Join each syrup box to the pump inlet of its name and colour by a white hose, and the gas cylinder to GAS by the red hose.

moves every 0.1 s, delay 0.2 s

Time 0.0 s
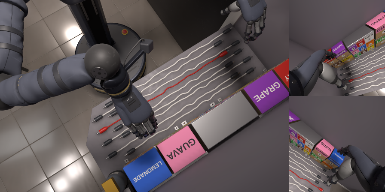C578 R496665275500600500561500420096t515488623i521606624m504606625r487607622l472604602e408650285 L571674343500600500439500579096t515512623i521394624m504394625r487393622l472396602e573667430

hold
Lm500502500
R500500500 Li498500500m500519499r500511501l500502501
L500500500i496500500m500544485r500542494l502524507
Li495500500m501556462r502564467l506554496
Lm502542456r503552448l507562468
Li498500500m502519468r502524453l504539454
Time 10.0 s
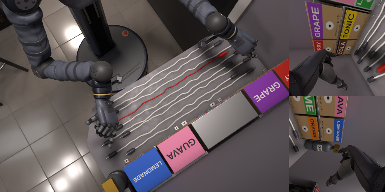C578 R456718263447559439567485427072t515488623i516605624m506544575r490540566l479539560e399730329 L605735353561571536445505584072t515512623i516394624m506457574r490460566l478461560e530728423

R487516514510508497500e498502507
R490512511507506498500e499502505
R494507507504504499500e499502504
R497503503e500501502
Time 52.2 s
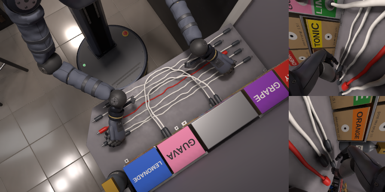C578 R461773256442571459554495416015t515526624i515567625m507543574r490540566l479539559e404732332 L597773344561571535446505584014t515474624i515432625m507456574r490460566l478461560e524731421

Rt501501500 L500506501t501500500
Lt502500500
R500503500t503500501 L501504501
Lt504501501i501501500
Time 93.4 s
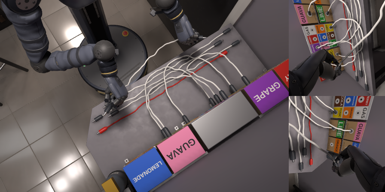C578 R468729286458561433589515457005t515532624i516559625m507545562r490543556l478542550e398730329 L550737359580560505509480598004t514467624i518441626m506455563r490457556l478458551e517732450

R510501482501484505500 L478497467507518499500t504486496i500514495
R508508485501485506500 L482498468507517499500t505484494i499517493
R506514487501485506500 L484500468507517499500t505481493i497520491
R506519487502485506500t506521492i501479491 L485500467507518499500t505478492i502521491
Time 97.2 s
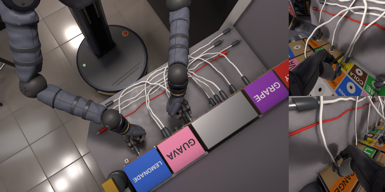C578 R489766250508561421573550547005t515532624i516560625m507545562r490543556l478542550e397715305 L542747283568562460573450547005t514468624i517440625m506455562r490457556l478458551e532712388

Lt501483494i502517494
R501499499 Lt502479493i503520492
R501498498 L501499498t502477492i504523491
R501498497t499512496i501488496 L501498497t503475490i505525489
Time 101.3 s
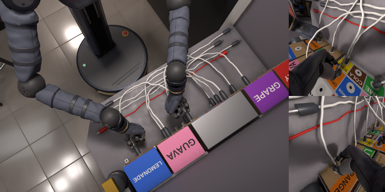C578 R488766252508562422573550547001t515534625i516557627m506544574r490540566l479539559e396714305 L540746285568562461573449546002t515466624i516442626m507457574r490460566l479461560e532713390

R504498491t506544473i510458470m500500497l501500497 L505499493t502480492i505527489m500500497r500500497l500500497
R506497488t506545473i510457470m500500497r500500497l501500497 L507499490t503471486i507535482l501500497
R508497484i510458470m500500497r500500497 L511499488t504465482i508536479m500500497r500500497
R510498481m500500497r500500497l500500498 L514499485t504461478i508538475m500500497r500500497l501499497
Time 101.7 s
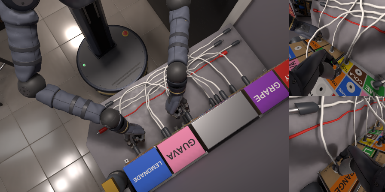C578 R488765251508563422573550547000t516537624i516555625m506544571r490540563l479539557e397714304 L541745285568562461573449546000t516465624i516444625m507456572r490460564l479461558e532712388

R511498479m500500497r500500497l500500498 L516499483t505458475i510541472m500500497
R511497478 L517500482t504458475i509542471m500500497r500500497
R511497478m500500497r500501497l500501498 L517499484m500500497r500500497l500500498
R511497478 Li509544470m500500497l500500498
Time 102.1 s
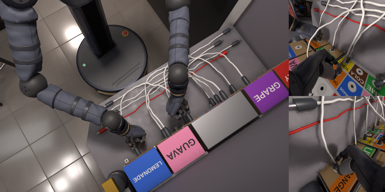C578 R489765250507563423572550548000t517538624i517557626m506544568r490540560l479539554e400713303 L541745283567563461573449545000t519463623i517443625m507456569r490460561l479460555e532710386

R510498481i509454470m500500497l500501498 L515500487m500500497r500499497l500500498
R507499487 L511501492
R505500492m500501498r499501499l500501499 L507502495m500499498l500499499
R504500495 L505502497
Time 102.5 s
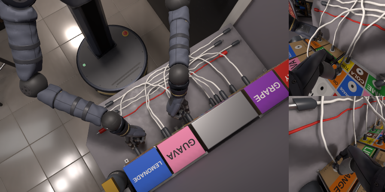C578 R489765250507563423572550548000t517539623i517558626m506544565r490541557l479540552e399713303 L541745283567563461574450545000t519462623i517442626m507456565r491459558l479460552e533710386

R503500496 L504501498m500499498r499499499l500499499
Rm500500499r500502499l500501499 L504501498
hold
Lr500498499l500499499
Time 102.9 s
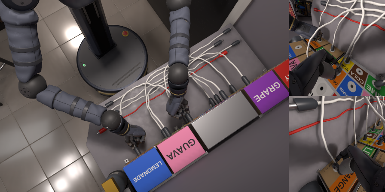C578 R489765250508562422573550547000t517539623i517557626m506545563r490542557l478541551e398714304 L541745284568562461573450546000t517462623i516442626m507455563r490458557l479459551e533712388

hold
hold
R504499496t505539477i509456471 L504500498t504462478i509544472m500500501
R503498498t502526487i505470484m500500502r500498502l500499501 L502499498t502475488i506530484m500501503r500501502l500500502
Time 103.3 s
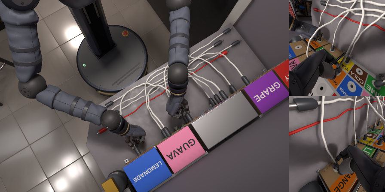C578 R489765250508562422573550547000t516539623i517557626m506545563r490543556l478542551e398714304 L541745284568562461573449546000t517461623i516442626m507455562r490457556l478458550e533712388

R503495500t500502498i501494497m500499507r500499504l501498505 L500496500t499498498i501506496m500501507r500501505l501503504
R503492503t499488501i499509500r500498509l501497507 L496492502t498511501i499491500r500503509l501502506
R502488508t499487501i498512500m500499509l501498507 L492488504t498512501i499489500l500501504
R500486512499501499500t498487501i497513500r500499505 L490487510499499500500t498513502i498488501m499500502l500501502
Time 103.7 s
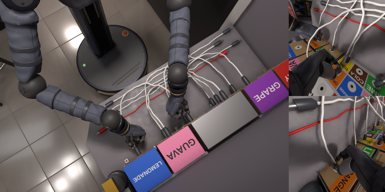C578 R489765250508562422573550547000t516536624i517557625m506544567r490542559l478540553e397714304 L541745284568562461573449546000t517463623i516442625m507456567r490458559l478460553e533712388

R496487516498507499500t499495500i498506500r500500502 L493487525498496500500t499506501i499495500m499500502r500500502l500500502
R493486517498513499500i500501500l500500501 L499486540498493501500t500501500
R492487515498516499500t500502500i500498500r500500501 L506488548497492501500i500501500m500500502r500500501l500500502
R491489512497517499500 L511491550496491501500i500501500m500500502
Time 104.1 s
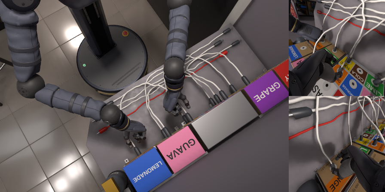C578 R488759255504561421577549541017t515525624i515569625m506543574r490541565l479539559e395716306 L538739291569561462571450550017t515475625i515431625m506456571r490460565l478461557e535716396

R491492509497517498500i500499500 L513494550496489501500m500500502
R491493508497516498500 L515496548496488501500m500500502l501500501
R490494507497516498500 L517499541495486501500m500500502
R490495507497516498500 L519502534494484501500
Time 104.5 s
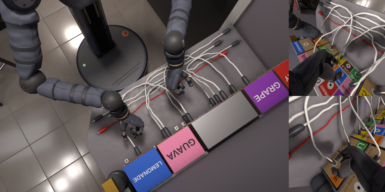C578 R483754260485558420585548519014t515526624i515568625m506543574r490541566l478539560e395720311 L542735313573560468564455562015t515474624i515432625m506456573r490460566l478461559e538721414

R490495507497516497500 L520505527494483501500
R490495507498516497500 L520507522493482501500
R489496506498516496500 L519507518493483501500
R488497506497516495500 L519507517494483501500
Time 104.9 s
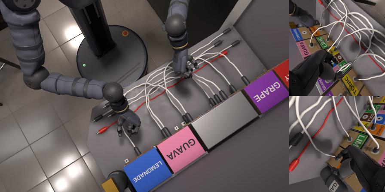C578 R478752263468556423589545496014t515526624i515568625m506543574r490541566l478539560e397724317 L550736327578559481548463580015t515474624i515432625m506457574r490460566l479461559e537725427

R487497506497515495500 L520507518493483501500
R487498507497515494500 L520507518493483501500
R487498506497515493500 L520507518493483501500
R487499506497514493500 L519507517493484501500
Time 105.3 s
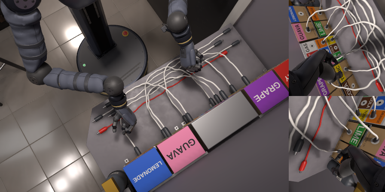C578 R472751266455556430589537473014t515526624i515568625m506543574r490541566l478539560e397727322 L559739336580560495526473593015t515474624i515432625m506457574r490460566l479461559e532728434

R486499506496514492500 L519508517494484501500
R486499505496514492500 L520507517494483501500
R486499505497514492500 L520507518493483501500
R486499505497513491500 L520507518493483501500
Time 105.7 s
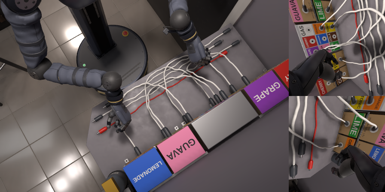C578 R466750269448559438585525453014t515526624i515568625m506543574r490541566l478539560e395730328 L568742344578562509502483599015t515474624i515432625m506457574r490460566l479461559e527730439

R486500506496513491500 L520507518493484501500
R486500506496514492500 L520506518493484501500
R486501505497514492500 L520507518493483502500
R486503504497514492500 L520508517494483502500
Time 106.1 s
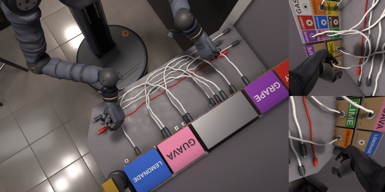C578 R460750272445563446576511435014t515526624i515568625m506543574r490541566l478539560e393732335 L576746353573565521478493597015t515474624i515432625m506457574r490460566l479461559e523732441

R486507503496514492500 L521512516494483501500
R488511502496513492500 L521516514494484501500
R493521499498509494500 L518526507495489501500
R498529495499505496500 L513533500497493500500
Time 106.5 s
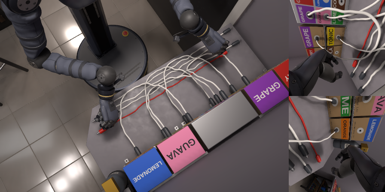C578 R453752274443568455561499421014t515526624i515568625m506543574r490541566l478539560e392734341 L585750361565569532454502589015t515474624i515432625m506457574r490460566l479461559e519733440

R502528493499503498500 L508531496
R503522494 L505524494
R502512497 L502513496
hold
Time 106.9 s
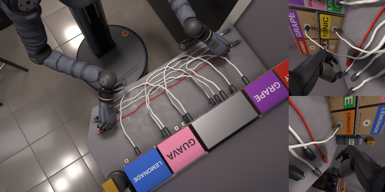C578 R453764272443571458554494416014t515526624i515568625m506543574r490541566l478539560e393734344 L590763361561571536446505584015t515474624i515432625m506457574r490460566l479461559e517734437

hold
hold
R502503499 L501504499
R503507497 L502508497
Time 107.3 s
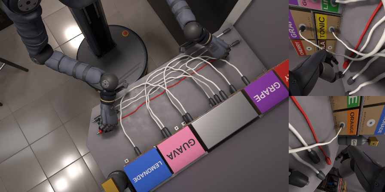C578 R453765271443571458554494416014t515526624i515568625m506543574r490541566l478539560e394734344 L590765360561571535446505584015t515474624i515432625m506457574r490460566l479461559e517734437

R504511496 L503511495
R504513496501499500500 L503514495
R503515497 L502515496
R502515498 L501515498i500501500
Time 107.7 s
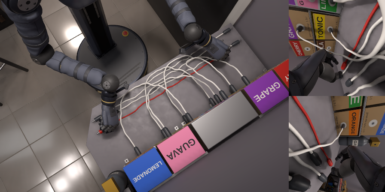C578 R454769270443571458554494416014t515526624i515568625m506543574r490541566l478539560e395734343 L591769359561571535446505584015t515474624i515432625m506457574r490460566l479461559e517734435

R501511500 L500512499
R500507500500500500500 L500508500
R500504500 Li500501500
hold
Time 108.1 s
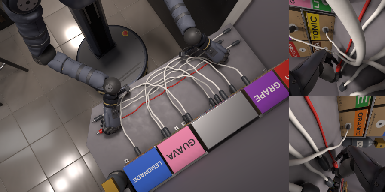C578 R455774269443571458555495417014t514526624i515568625m506543574r490541566l478539560e396735343 L592774358562571535446505584015t514474624i515432625m506457574r490460566l479461559e516734434

Rt503499500 L501503500t503500501
R499502499t504499500 L501503500
Rt504503500i500496500 Lt503498501i500504500
Rt503504501i500495500 Lt503496500i500505500
Ri500495500 Lt502495500
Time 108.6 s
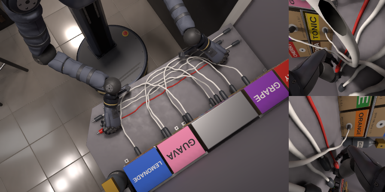C578 R455775269443571458555495417014t512527624i515568625m506543574r490541566l478539560e397735343 L591774358562571535446505584014t513473624i515433625m506457574r490460566l479461559e516734434

Rt503505500i501495500 Lt502495500i500505500
Rt503506500i501495500 Li501505500
Rt503507500i501494500 Lt503495500i500505500
Ri501493500 Lt503497500i500500499
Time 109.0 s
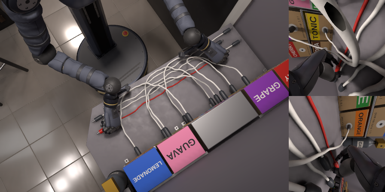C578 R455775270443571458555495417008t512530625i515563626m506543574r490541566l478539560e396735343 L591775358562571535446505584008t512470624i515438626m506456574r490460566l479461559e516734434

Rt503505498i501493498 Lt504492498i501508498m500500499
Rt504515495i503484494m500500498r500500498l501501498 Lt505482495i503517494m500500497r500500497l500500498
Rt504524490i504476489m500500497r500500497 Lt506474491i505526490
R499501501t505526489i505474488l501501497 L500501501t506473490i505525489m500500497r500500497l501500497
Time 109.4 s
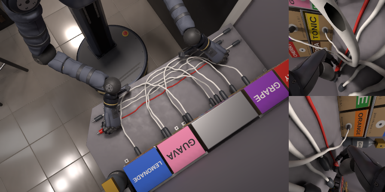C578 R455774269443571458555495417005t513532625i515561626m506543574r490541566l478539560e396735343 L591775358562571535446505584007t512470624i516440625m506456574r490460566l479461559e516734434

R499493506m500500497r500500497 L497491504m500500497r500500497e502499509
R497483511t505524491i501474488m500500497r500500497l500500498 L493478508500501500500t506473490i505524489m500500497r500500497l501500498
R492468516500499501500t506522493i503477491m500500497l500500498 L488466516m500500497r500500497l500500498
R487462523t505515496i502485495m500500497r500500497l500500498 L483460524501502500500m500500497r500500497l500500498
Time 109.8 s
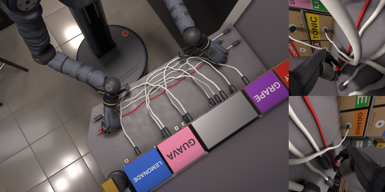C578 R455772271443571458555495417003t512534624i516560626m506543570r490541562l479540556e395735344 L591772359562571535446505584004t512468624i516442625m506456570r490460562l479461556e517734437

R484463528500498501500t504513496i502487495m500500497l500501498e480497508 L479460530502503500500t505473490m500500497l500500498
R482467530500497502500t503516495i502484494m500500497r500501497l500501498 L476466532502504499500m500500497r500499497l500499498
R481473533501495503500t502519494i503481493m500500497l500501498 L473473533503506499500
R483476534501494503500t502521492i504479491r500501498l500501498 L468478531504508499500m500500497l500499498
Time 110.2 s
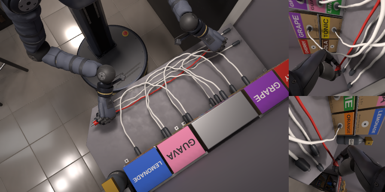C578 R449757281444570456558495418004t515533624i516560626m507544566r490541559l479540554e386734348 L582756369563570533450504586005t513468624i516442625m506456566r490460559l479460553e514733451

R490473521501491504500t502524491i504477490m500501498r500501498l500501498 L464482516505512499500
R498469502501489505500t503526490i505474489 L463485498507515499500m500499498r499499499l500499499
R507470481501489505500t503523492i501478491m500501499r499501499 L466487481507516498500
R513472468501490505500t506514496i496485495m500501499r499501499e512497463 L469489472507516498500
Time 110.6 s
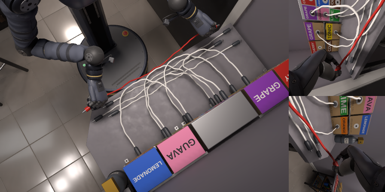C578 R444745292446568451567499426002t513534624i522559626m507544564r490542557l478542551e379731349 L568746378569567527464500593005t513468624i516442625m507456563r491459557l479459551e512730463

R516473463501490504500t508511497i499488496 L469490470507517499500r500498499
R515473464501490504500t508514496i500485495 L469490472507517499500
R513474467501489505500t506517494i502482493 L469489473507516499500
R511476469501487505500t503520493i503480492 L469489473507516499500
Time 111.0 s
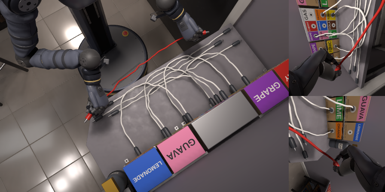C578 R450732278449565443578505437005t514533624i516560626m507545562r490543556l478542551e385729334 L554741366576563516488490599005t513468624i516442625m507455563r490458556l478458551e514731456

R508481473502486505500t502523491i504478490 L470489472507517499500
R505486478502485505500t502525490i504476489 L473490471507517499500
R502490482501484506500t503526490i505475489 L477490472507517498500
R500491485501484506500 L481489473506517499500
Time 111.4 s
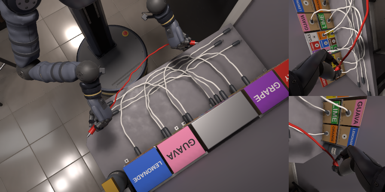C578 R454723265456562435587514454004t515533624i516560626m507545562r490543556l478542551e386724321 L541736353580560503512479597005t513468624i516442625m507455563r490457556l478458551e517733444

R500492487501485506500t505525490i501474488 L485489473506517499500
R500493487502485506500 L488489472507516499500
R499495488502485506500t505522492i504478491 L490490471507516499500
R499494487501485506500t504520493i502481492 L490489471506517499500
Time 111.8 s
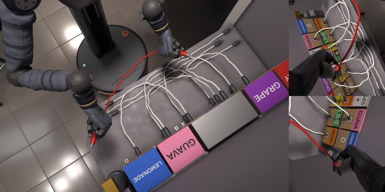C578 R455719259466560427594523475004t513534624i516560626m507545562r490543556l478542551e380717314 L534732341580558488535469588005t513468624i516442625m507455563r490457556l478458551e522732430

R499494488501485506500t504518494i502483494 L490489472506517499500
R498494488502485506500t503515495i502486495 L490489472507517499500e515487468
R499495487502484506500t503517494i503483494 L490489472507517499500e523481467
R500496486502484506500t502515496i502485495 L491489470506517499500e525477467
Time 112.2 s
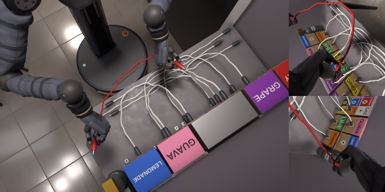C578 R455716253478559422595532498004t514533624i515560626m507545562r490543556l478542551e374709308 L529727327577559475555460573005t513468624i516442625m507455563r490457556l478458551e528728416

R500497485502485506500t502512497i502487496 L496492465506516499500e526472467
R501497484501485506500t502512496 L502494459506514499500e526466466
R502499483501485506500 L513499456504510499500e521468470
R504501481502485506500 L521504456502505500500
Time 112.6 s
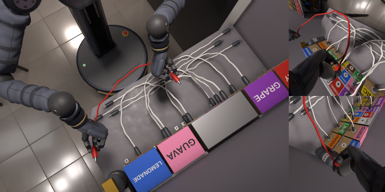C578 R456715246491559420589541520005t514533625i515560626m507545562r490543556l478542551e372702303 L526723312571560463569452553005t513468624i516442625m507455563r490457556l478458551e539716401

R506504478502486505500t501512496 L524507460
R508506478501487504500 L523507464
R507507481501489504500 L519506472
R505506486501492503500 L514504480
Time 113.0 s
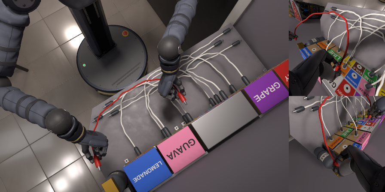C578 R458716237503561421579547540005t515533624i515561626m507545562r490543556l478542551e375698298 L535725294568561460572449547005t513468624i516442625m507455563r490457556l478458551e541707391

R503503493500496502500 L508502490
L502500497
hold
hold
